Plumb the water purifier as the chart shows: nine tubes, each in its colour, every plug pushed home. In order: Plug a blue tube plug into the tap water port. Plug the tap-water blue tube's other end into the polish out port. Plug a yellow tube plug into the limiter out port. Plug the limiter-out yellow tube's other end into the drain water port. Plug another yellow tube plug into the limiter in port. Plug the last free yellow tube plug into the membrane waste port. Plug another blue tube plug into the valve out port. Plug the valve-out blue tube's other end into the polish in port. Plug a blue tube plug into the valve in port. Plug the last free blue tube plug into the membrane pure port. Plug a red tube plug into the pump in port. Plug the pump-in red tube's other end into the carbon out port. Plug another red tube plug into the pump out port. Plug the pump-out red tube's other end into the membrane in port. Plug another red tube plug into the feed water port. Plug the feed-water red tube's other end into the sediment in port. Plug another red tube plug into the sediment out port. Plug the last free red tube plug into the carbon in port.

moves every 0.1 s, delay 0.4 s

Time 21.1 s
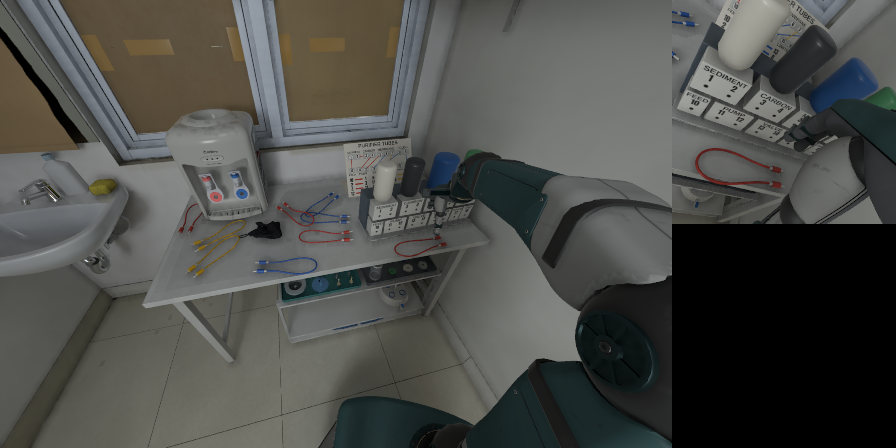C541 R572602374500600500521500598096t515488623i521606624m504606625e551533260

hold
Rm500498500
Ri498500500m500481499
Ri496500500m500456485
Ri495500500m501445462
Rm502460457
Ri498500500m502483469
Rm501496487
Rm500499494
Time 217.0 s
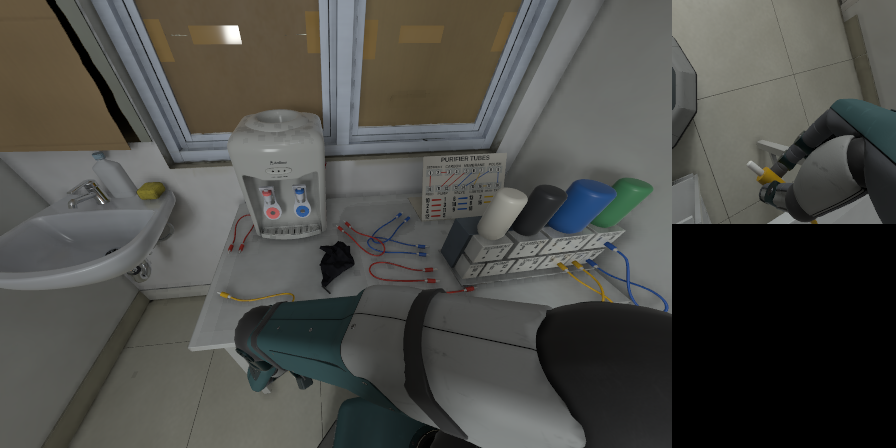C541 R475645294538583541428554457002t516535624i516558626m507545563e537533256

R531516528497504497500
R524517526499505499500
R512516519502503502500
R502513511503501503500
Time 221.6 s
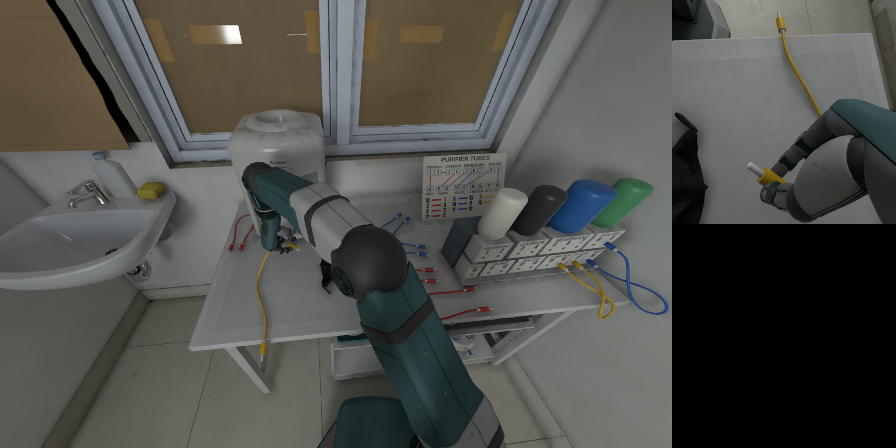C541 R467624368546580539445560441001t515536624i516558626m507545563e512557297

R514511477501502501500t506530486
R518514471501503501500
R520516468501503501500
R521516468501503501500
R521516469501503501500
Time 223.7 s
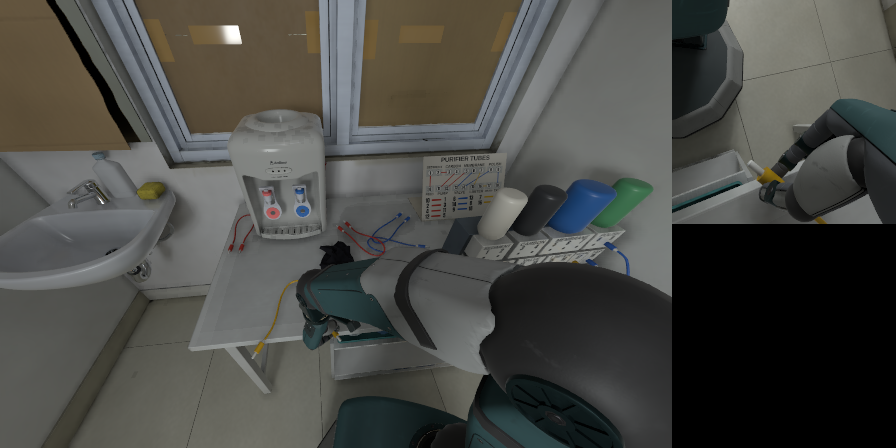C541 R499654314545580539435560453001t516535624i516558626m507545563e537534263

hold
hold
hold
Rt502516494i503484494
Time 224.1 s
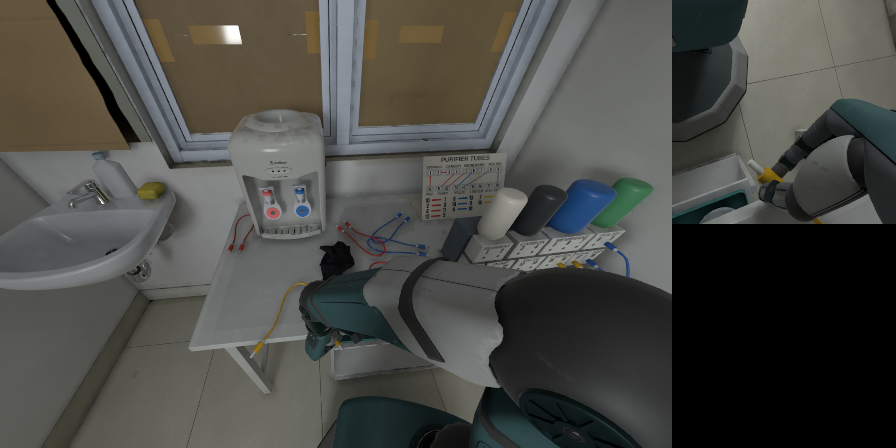C541 R500656311545580540436560451001t517535624i516558626m507545563e537534262

Rt499500500i500499500
Rt500498500i500502500
Rt500496500i499504500
Rt500491500i499510499m500500502
Rt499491500i499510499m500501504
Rt499495500i500506499m500500505
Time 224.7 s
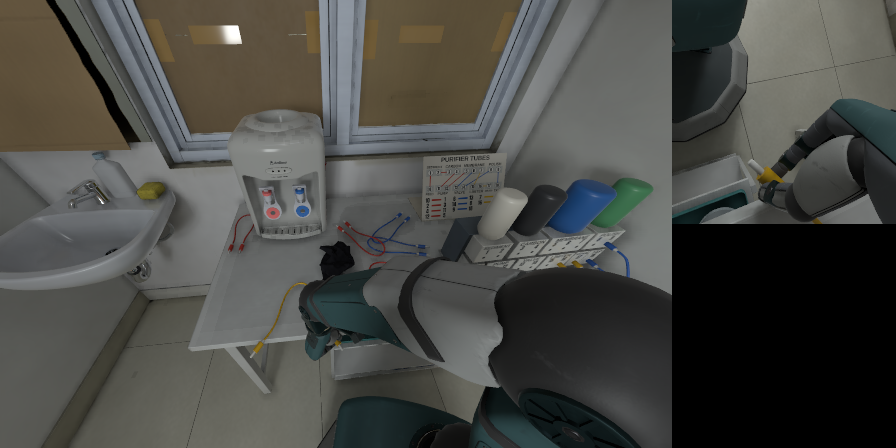C541 R500656311545580540436560451003t517534624i516559626m507545563e537534262

Ri500501500m500498508
R500495500m500497505
R500486500m500499504
R500475500i500499500m500500502
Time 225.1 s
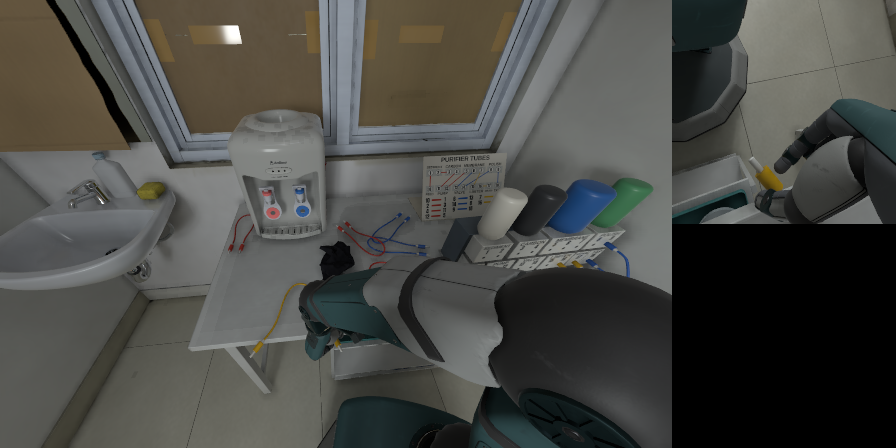C541 R500656311545580540436560451015t516526624i515568626m507545565e537534262

R500466500
R500465500m499501502
R500471500
R500481501
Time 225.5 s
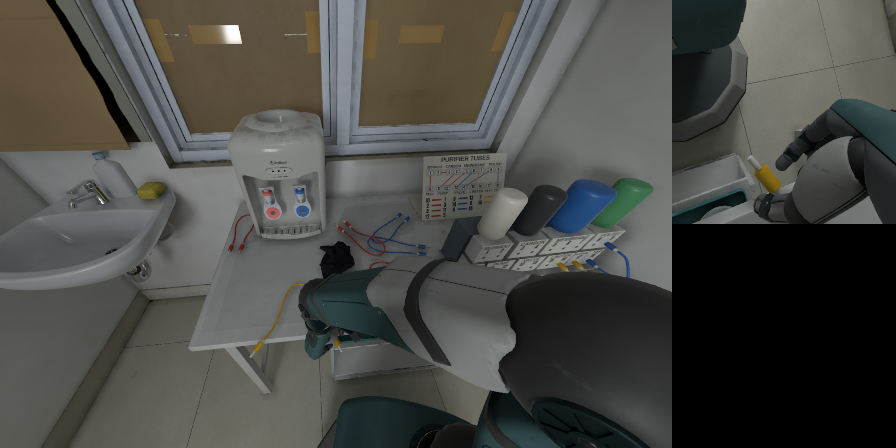C541 R500653311545580540436560451016t516525624i515569626m507543572e539533261

R501492500
R501498500
hold
hold
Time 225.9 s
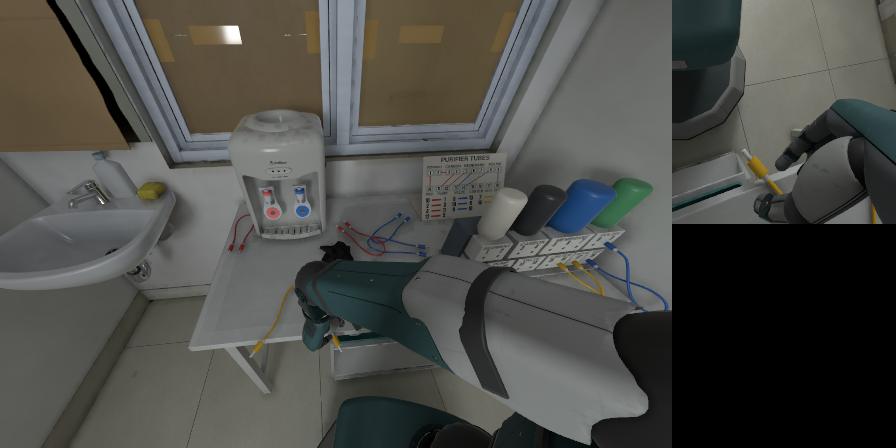C541 R500639311544580540436560452017t516525624i515569626m506544574e546532254

Rt499499500i500501500
Rt499492502i501511502m500500511
Rt499478502i501521502m499514535
Rt500470500i502530499m498537547
Rt501472497i502525496m498557536
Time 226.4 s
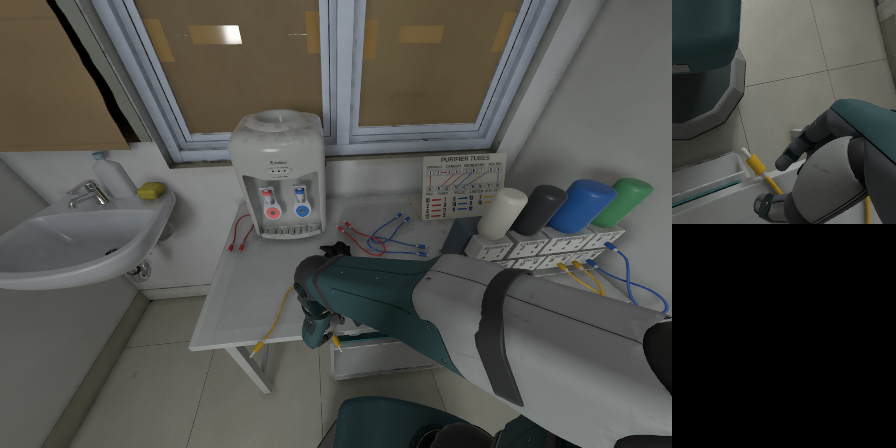C541 R500637311545580540436560451017t516525624i515569626m506544574e547532253

Ri505515496m500542516
Rt500492498i503505499m500523502
Ri503504499m500512499
hold
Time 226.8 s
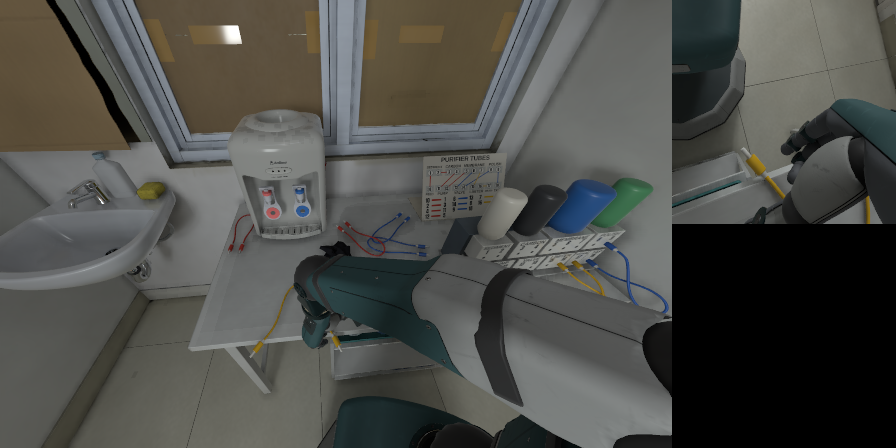C541 R500637311545580540436560451067t515500626i517596627m504567618e546532253

B496500503
B483500512
B468499524
R499499497 B458499532
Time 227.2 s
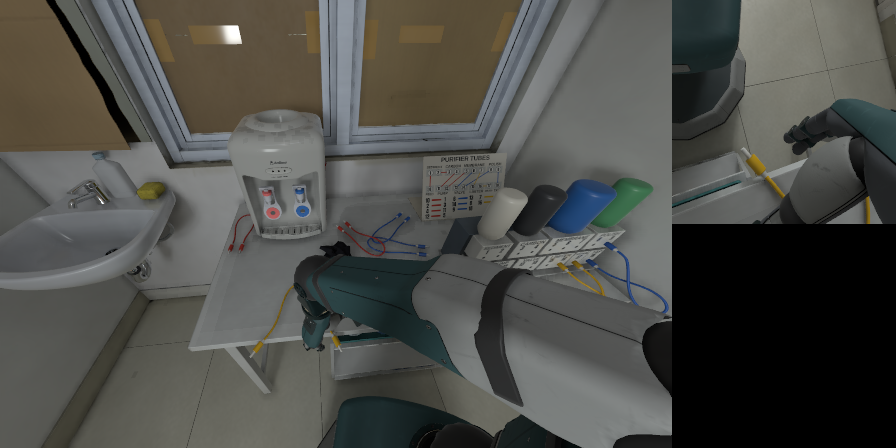C541 R500637311545580540436560451096t515488623i521605624m504603626e546532253

B459499531
B469499524
B485500512
B505500503
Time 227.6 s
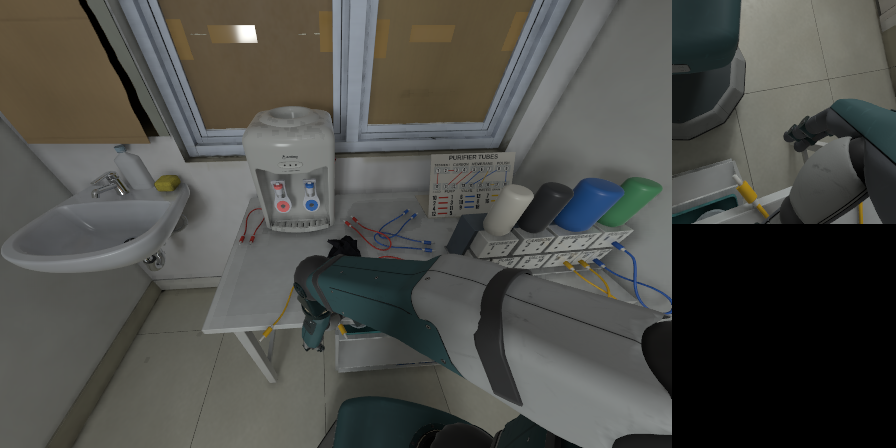C541 R500637311545580540436560451096t515488623i521605624m504606625e547532255

B524500502
B538500504
B543500505
B539500505
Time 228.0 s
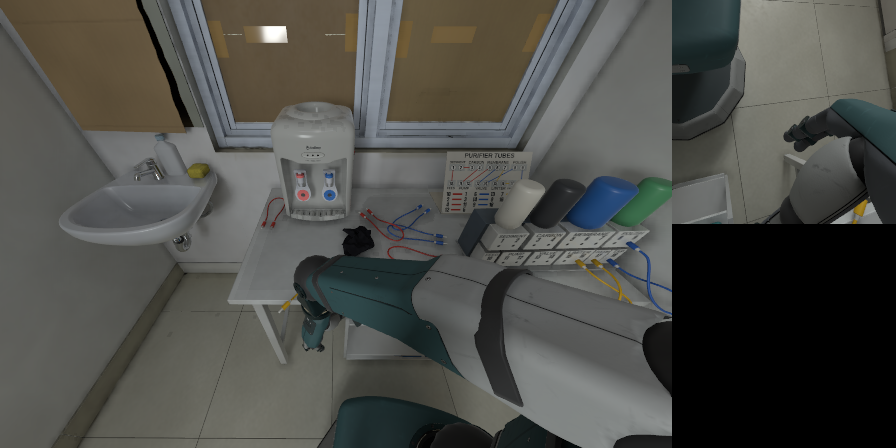C541 R500637311545580540436560452096t515488623i521605624m504606625e547532253

R500500500 B526500504
B510500498
B500500484
B499500466
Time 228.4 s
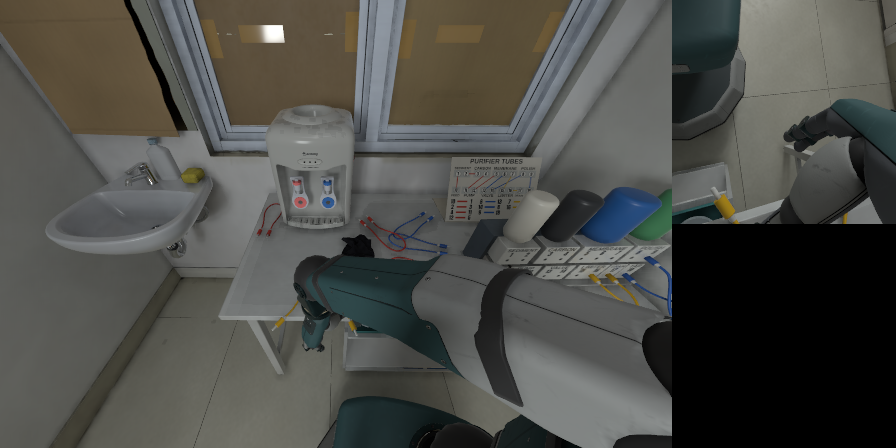C542 R500637311545580540436560451096t515488623i521605624m504606625e546532253

R501500501 B500500451
B500500445
B500500447
B500500459
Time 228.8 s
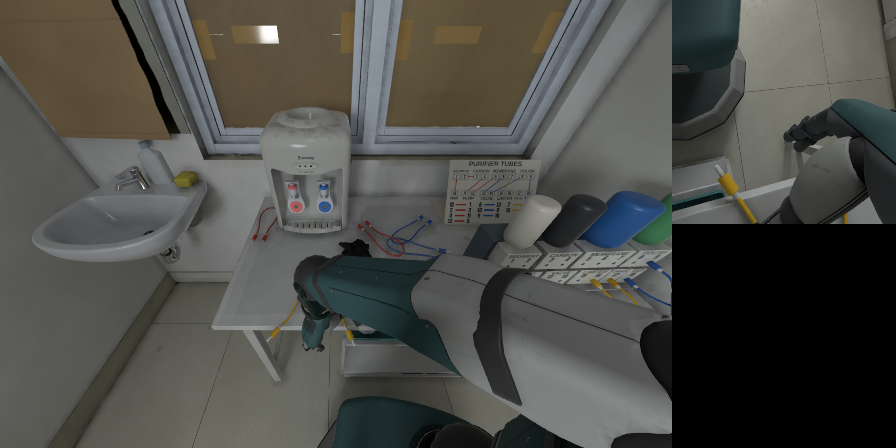C541 R500637311545580540436560452096t515488623i521605624m504606625e546532254

B500500477
hold
hold
hold
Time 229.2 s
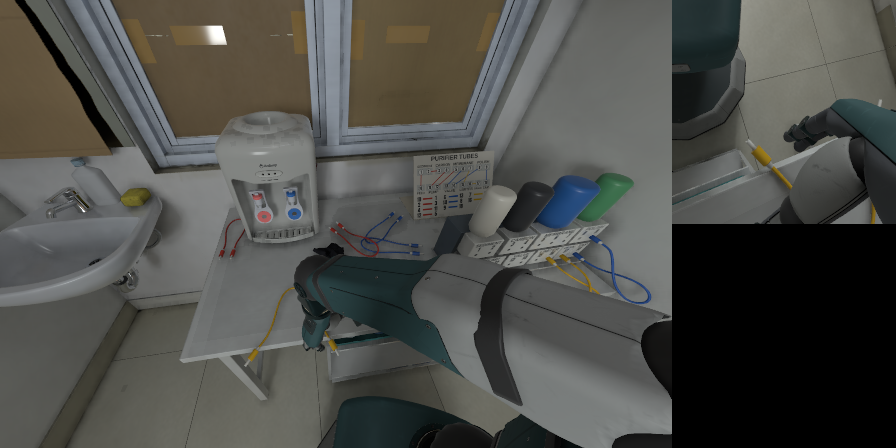C541 R500637311545580540436560451096t515488623i521605624m504606625e546532253

hold
R499501501500502500500t500512501i500494501m500493500 B500500500
R499502502499503499500t500516501i500488501m500488500
R498503504498505498500t500515501i500486501m500488500
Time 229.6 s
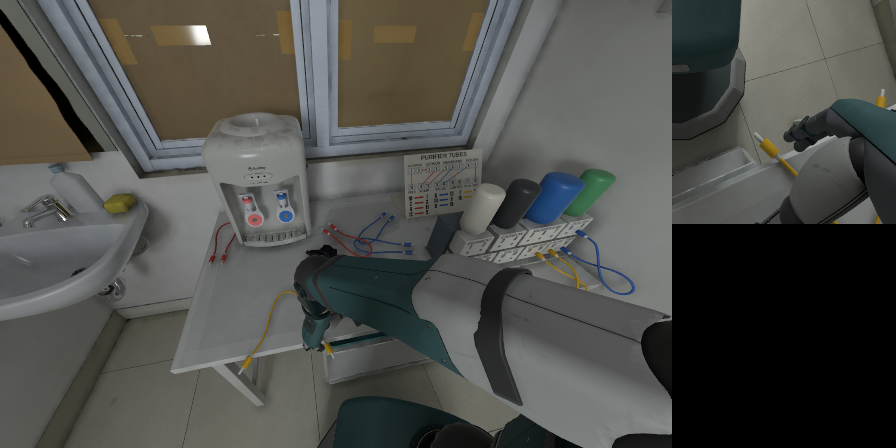C541 R500637311545580540436560451096t515488623i521605624m504606625e546532253

R498504504498507498500t500512500i500489500m500488500
R498504504498507498500t500513500i500489500m500488500
R498504505498507498500t500513500i500490500m500488500
R497504505498507498500t500512500i500489500m500488500
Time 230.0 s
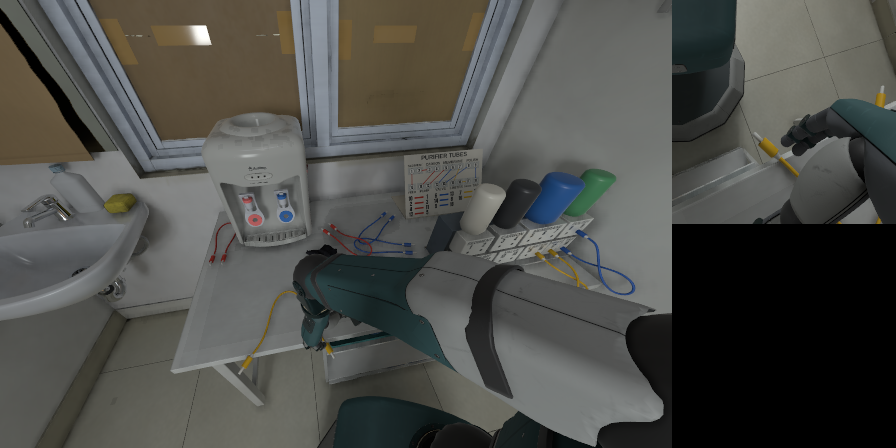C541 R500638311547580538435560453081t515501624i521596626m504597625e546532254

R497504504498507498500t500510500i500489500m500488500
R497503504498507498500t500500499i500495500m500495500
R498504505498507498500t500506499i500495499m500498500
R498504505499507498500t500502500i500495500m500495500
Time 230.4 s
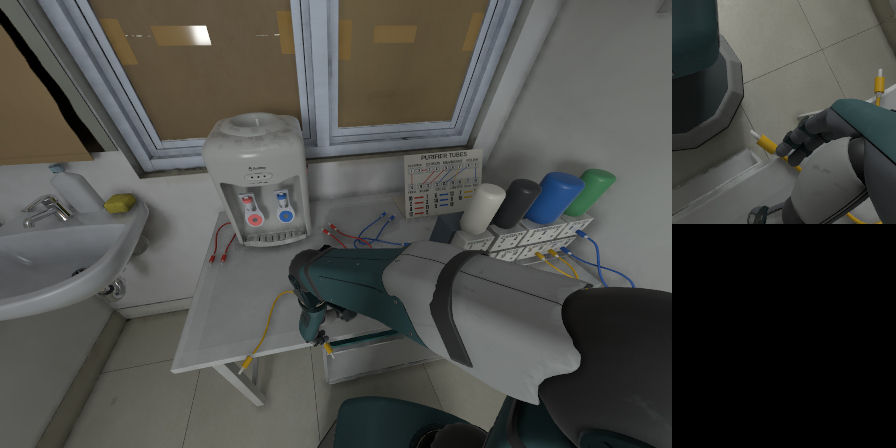C541 R499639313553580529432561458052t515515624i521582626m504582625e541533258

R498504504499507498500m500495500
R497504505499506498500t500502500i500497500m500498500
R497504505498506498500t501515496i500490497m500495498
R498504505498507498500t500503499i500497499m500498499
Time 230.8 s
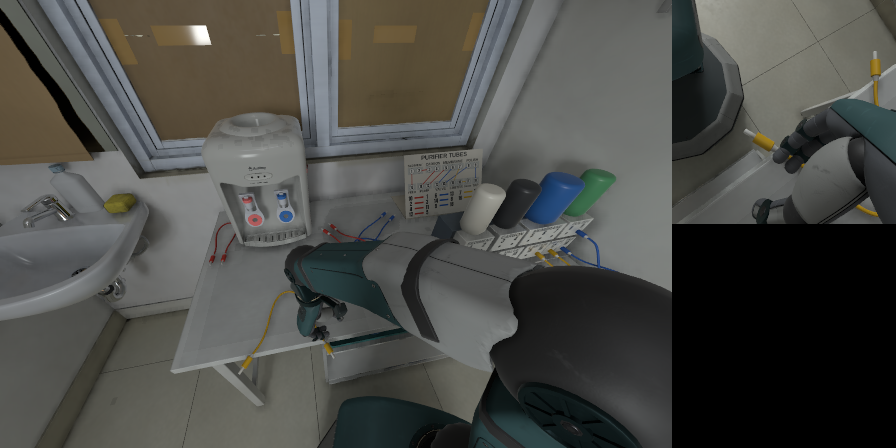C541 R498641315558578521430562464036t515522624i521573625m504574625e538534263

R498504504498507498500t501509498i500494498m500496499
R498504504498507498500t499493502i500505501m500502501
R497504504499507498500
R498504504499506498500
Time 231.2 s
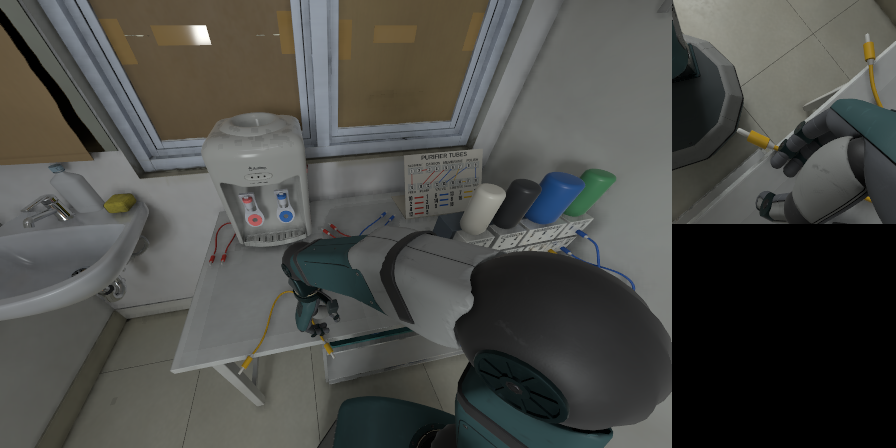C541 R497643316562577515429563468026t515527623i521567625m504570625e534535267

R499502503499504498500i500502501
R500501501
hold
hold
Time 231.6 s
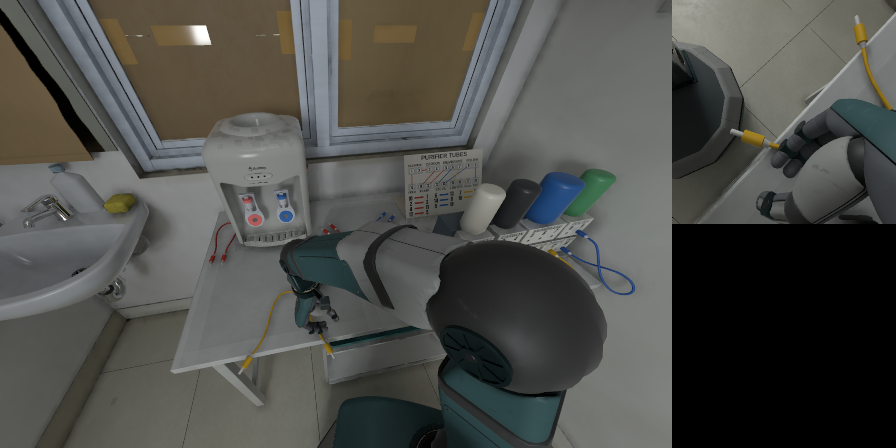C541 R496645318566575505428565475027t515526624i521568625m504569625e531537271

R496501488501496501500
R493504476501492501500
R490512468502490502500
R490521470503490503500
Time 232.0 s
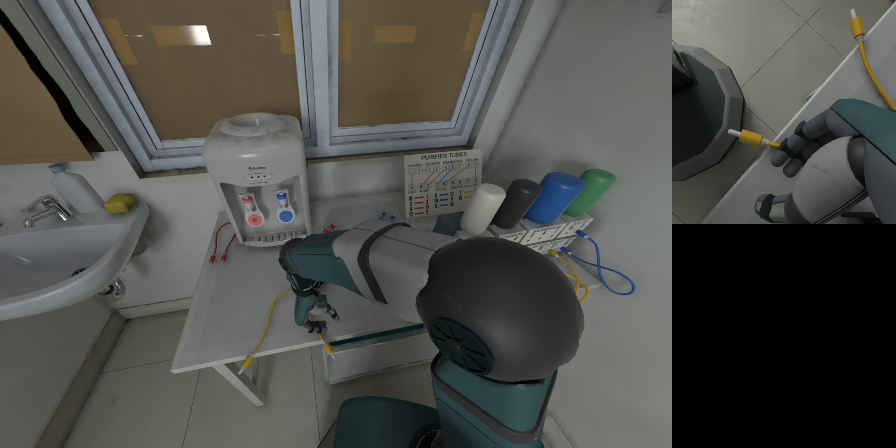C541 R496645319567574503428566477030t515525624i521569625m504569625e530537273

R497523485502496502500
R505521501501502501500
R508516509500504501500
R507510508
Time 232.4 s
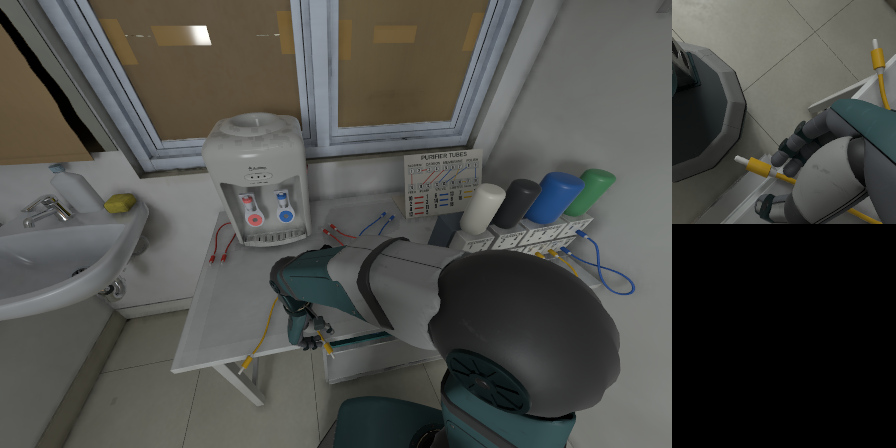C541 R492649308564575512430565470030t515525624i521569625m504569625e530536268

R504505504500501500500
hold
R500500500
hold
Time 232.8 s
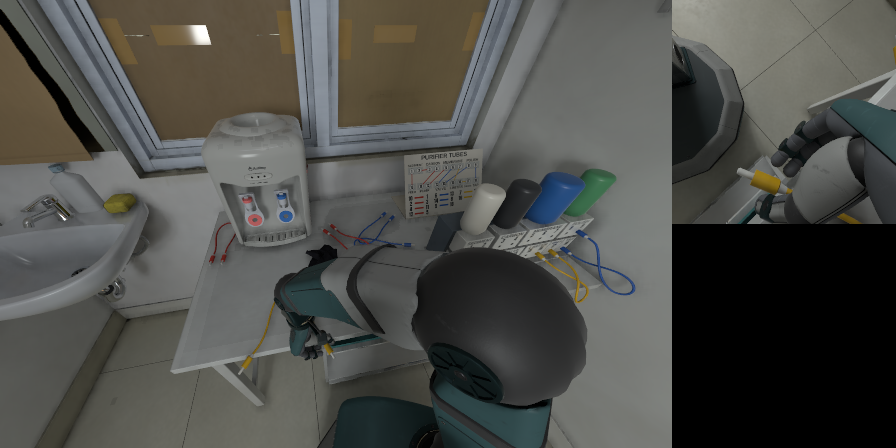C541 R494657308564576513429564471030t515525624i521569625m504569625e527537270

hold
R500502500499500499500
R500503500498501498500t500505500i500495500m500496500
hold
R500501500i500494500m500496500
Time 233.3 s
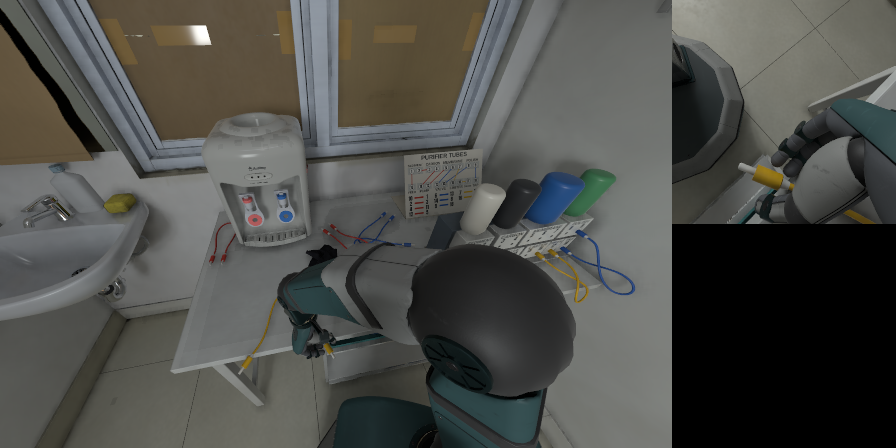C541 R494658309564576512429564472030t515525624i521569625m504569625e527538271

Rt500504500i500494500m500496500
Ri500494500m500496500
Rt500503500i500494500m500495500
Rt500503500i500494499m500495500
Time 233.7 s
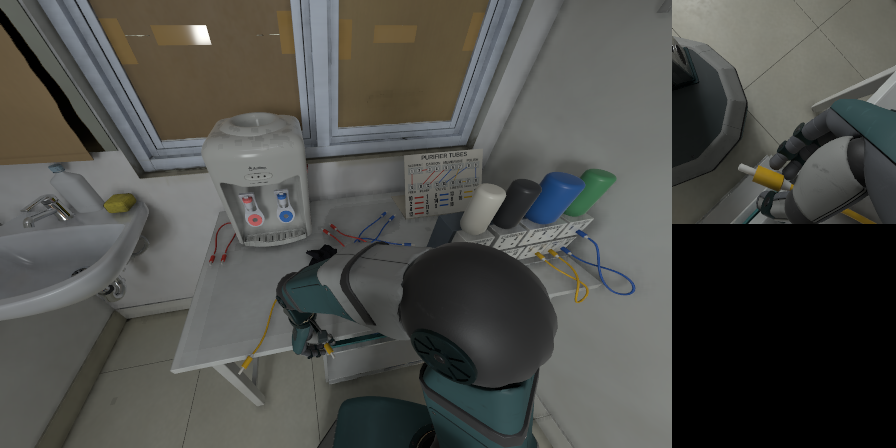C541 R494658309565575510430565471022t515529624i521565626m504566625e526538272

Rt500499500i500499499m500495500
Rm500495500
Rm500495500
Rm500495500
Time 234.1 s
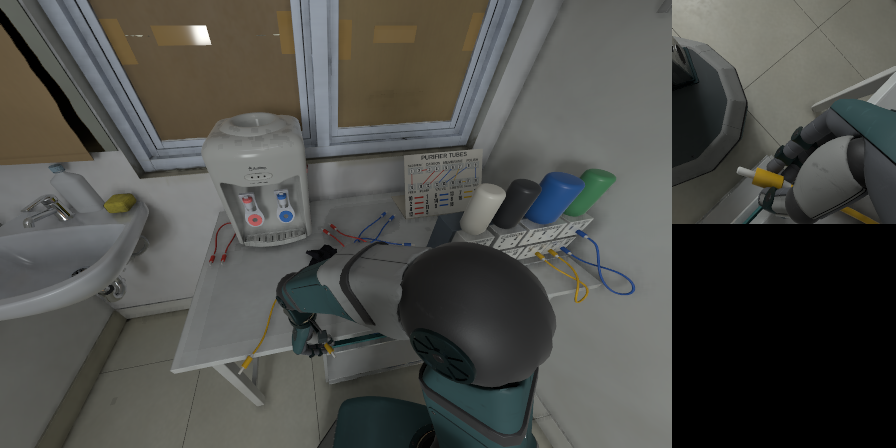C541 R494659309565575510430565471014t515532624i521559626m504562625e526538272

Rt501504499i500499500m500500499
Rt501507499i500498500
Rt500506499
Rm500498499
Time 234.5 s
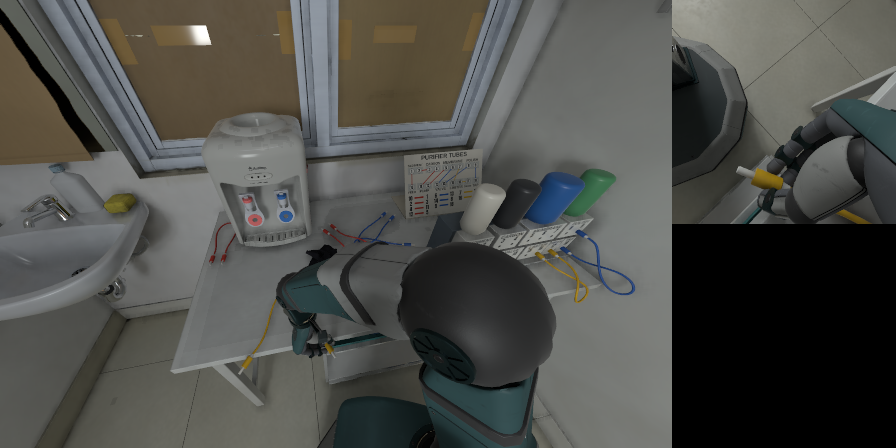C541 R494659309565575510430565471012t515530624i521558625m504555626e526538272

Ri500496499
Rt500504499
hold
Rt500505499
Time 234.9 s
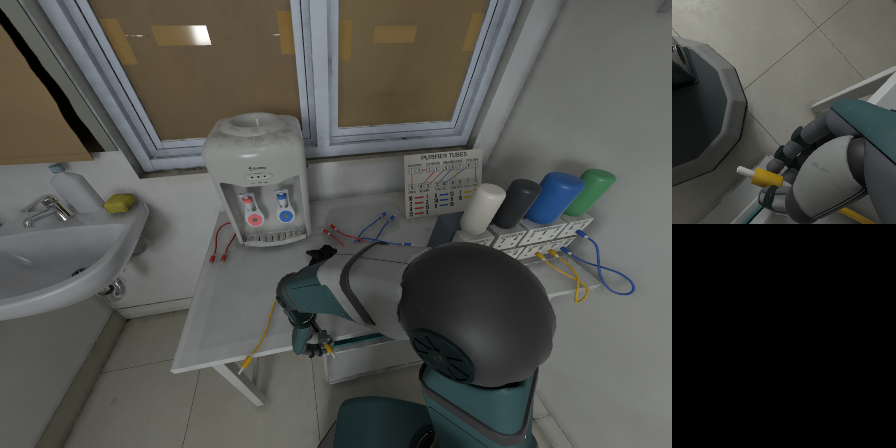C541 R494659309565575510430565471011t515532624i521559626m504557625e526538272

hold
hold
R501486497500499500500t501508498i499495498m501497499
R502471494t501510497i499493497m501496499
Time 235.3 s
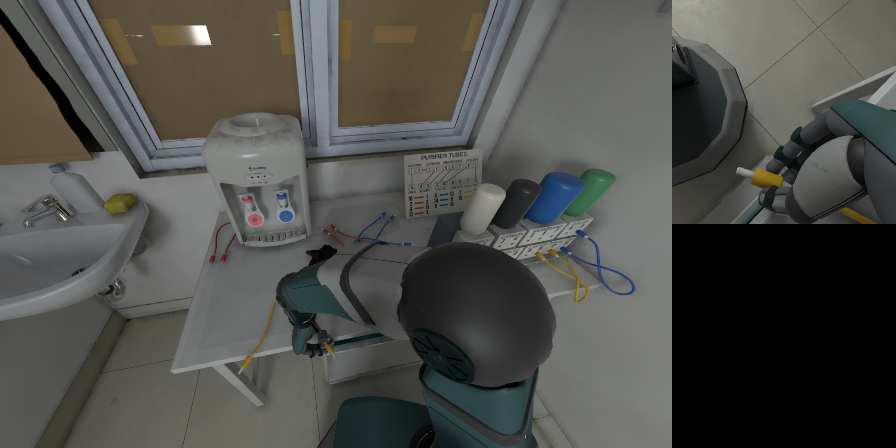C541 R494659309565575510430565471010t515532624i522558625m504556625e526538272

R506457492499501499500t501511497m500495499
R511448492498504497500t501513496i499492497m500495498
R516445493496508495500t502515495i499491497
R521446494495512492500t502516495i499490497m500494497
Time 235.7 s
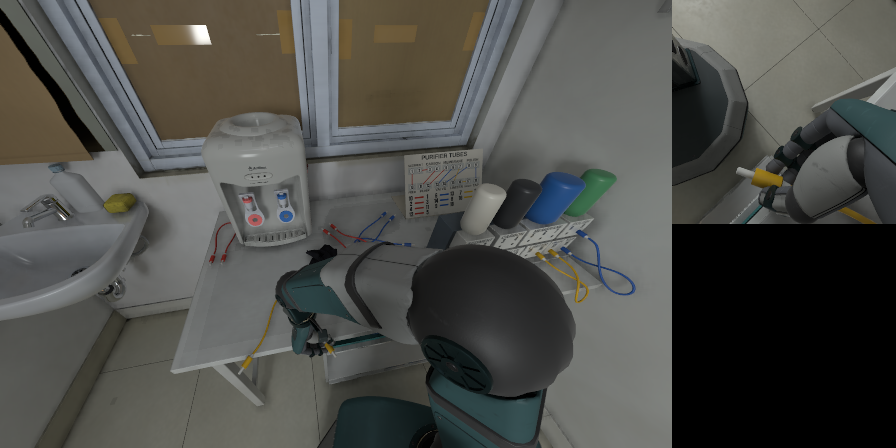C542 R495655308565575511430565471010t515532624i521557625m504556625e527538271

R523447495494516491500
R524447495494518490500
R526447495494519490500t502516495
R527449497494521489500
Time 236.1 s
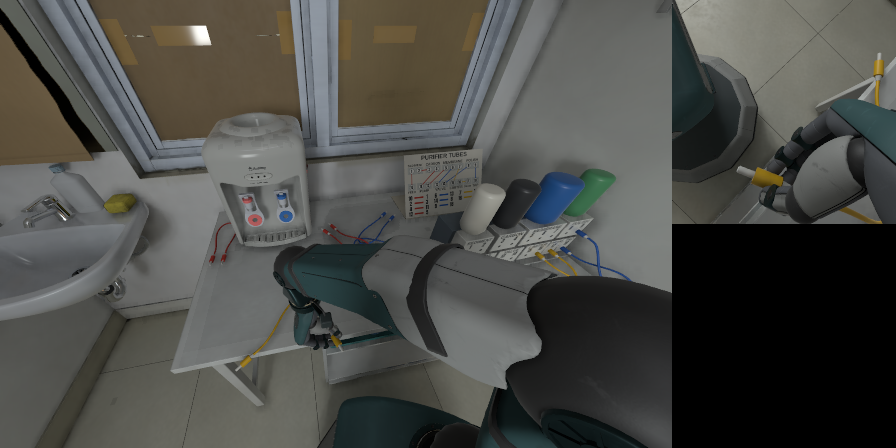C541 R500633305569572503431567474009t515533624i521557625m504556625e538534261

R531453499495526489500
R534459501496531489500
R536467503498535489500
R535476504499536490500
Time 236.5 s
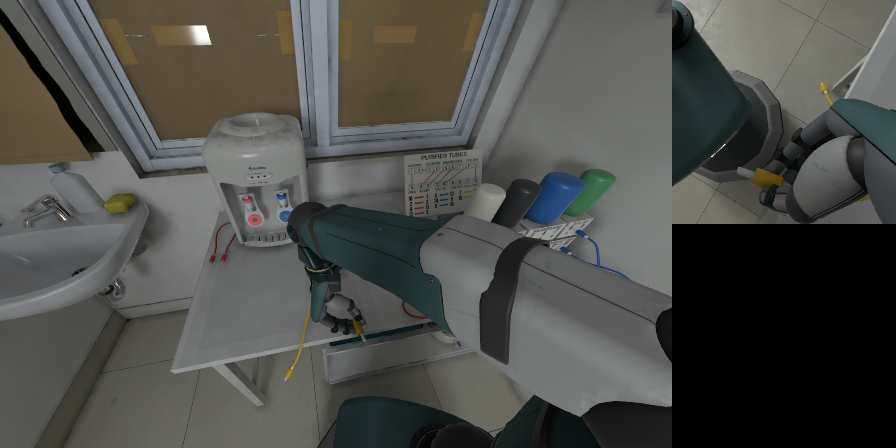C541 R512610302575562479434574486008t515533624i520557625m503556625e545532255

R534484506500536491500
R533489506500536491500
R533493507501537491500
R533496508501537491500
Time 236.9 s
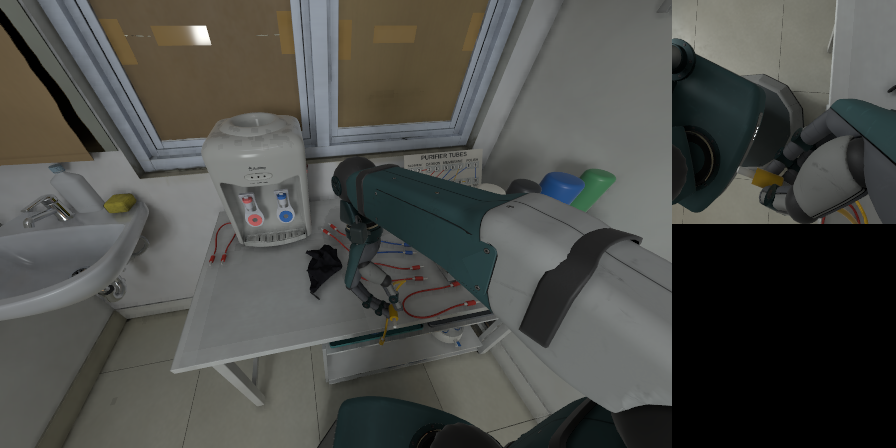C541 R528593302564551442445583512008t515533624i520557625m503556625e549532251

R533497508501536491500
R532498507502535491500
R533498507502536491500
R535497507502536491500
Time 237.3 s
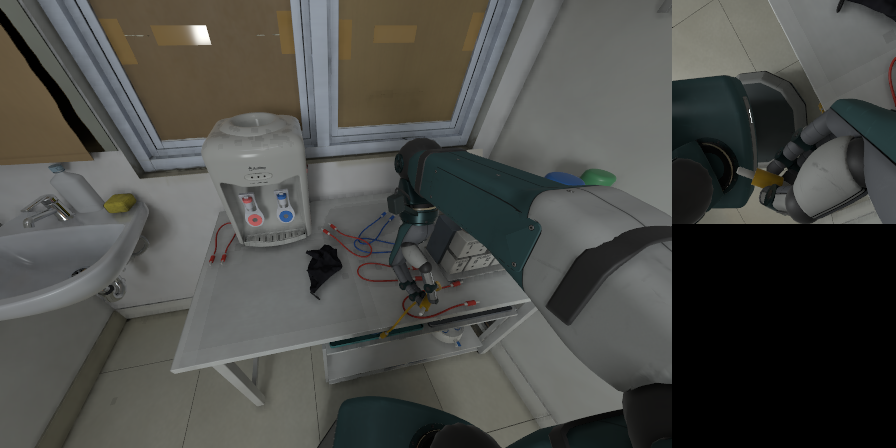C541 R541589303535546418465587534008t515533624i520557625m503556625e549532250

R536497507502536491500
R537496507502536491500
R538496506502536490500
R538495507503536490500
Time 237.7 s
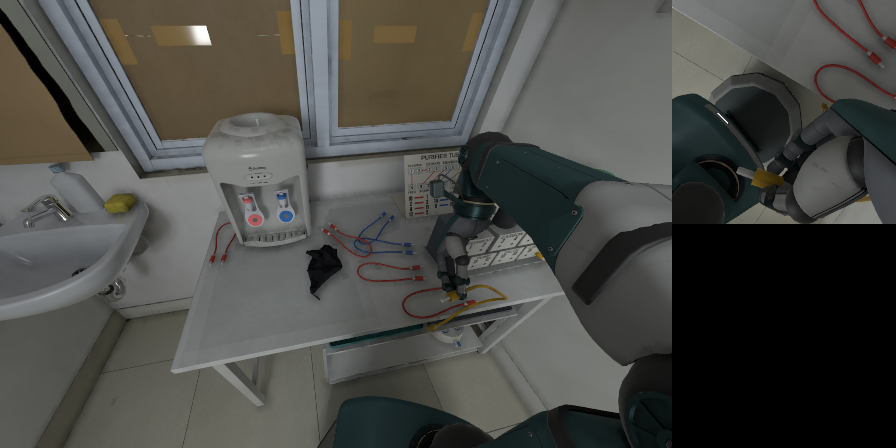C541 R557587306488546412502589546008t515533624i520557625m503556625e549532251

R539495506504535489500
R542494506505535489500
R546494507506535488500
R548495508508534488500
